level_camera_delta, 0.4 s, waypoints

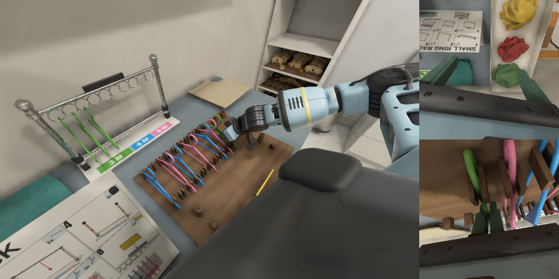R 50 495 488, -50 77 40, -64 -1 -77, 5. L -467 77 -198, 0 100 0, -80 0 -61, 110. Base. Head -37 47. Camera 539, 0 73 68, 100 0 0

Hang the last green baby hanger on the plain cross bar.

R500489500501499499495 L500500499500500500500 B500500500
